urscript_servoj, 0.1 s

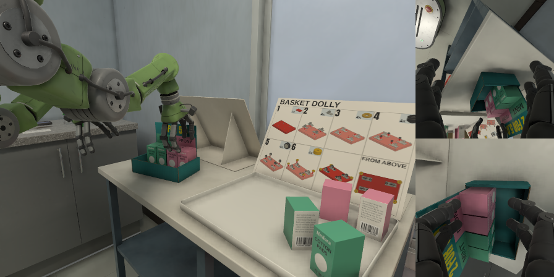R joints -33 -5 60 54 139 111 -22, 526 65 122, 29 9 -95, -91 -29 -30, 68, tips 18 -42 146, 18 42 146, -18 42 147, -18 -46 146. L joints 40 -31 30 122 146 143 -55, 337 301 115, 33 -17 -93, 82 55 19, 126, tips 19 74 147, 18 -74 146, -18 -74 146, -18 74 147. Torso joints 751. Base. Camera 51 -587 320, 66 72 -23, 73 -68 -1
servoj([-0.5720, -0.0953, 1.0436, 0.9420, 2.4270, 1.9422, -0.3832]) # right
rq_move(118) # right
set_thumb([0.018, -0.042, 0.146]) # right
set_index([0.018, 0.042, 0.146]) # right
set_middle([-0.018, 0.042, 0.147]) # right
set_ring([-0.018, -0.046, 0.146]) # right
servoj([0.7017, -0.5496, 0.5278, 2.1242, 2.5408, 2.4930, -0.9595]) # left
rq_move(0) # left
set_thumb([0.019, 0.074, 0.147]) # left
set_index([0.018, -0.074, 0.146]) # left
set_middle([-0.018, -0.074, 0.146]) # left
set_ring([-0.018, 0.074, 0.147]) # left
set_torso([0.751])
set_base([0.000, 0.000, 0.0000])

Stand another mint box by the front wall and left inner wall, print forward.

servoj([-0.5559, -0.1351, 1.0958, 0.9682, 2.3946, 2.0162, -0.3859]) # right
rq_move(117) # right
set_middle([-0.018, 0.043, 0.147]) # right
set_ring([-0.018, -0.044, 0.146]) # right
servoj([0.7008, -0.5498, 0.5278, 2.1248, 2.5405, 2.4928, -0.9586]) # left
rq_move(1) # left
set_thumb([0.018, 0.075, 0.146]) # left
set_index([0.018, -0.075, 0.147]) # left
set_ring([-0.018, 0.075, 0.147]) # left
set_base([0.000, 0.000, 0.0004])
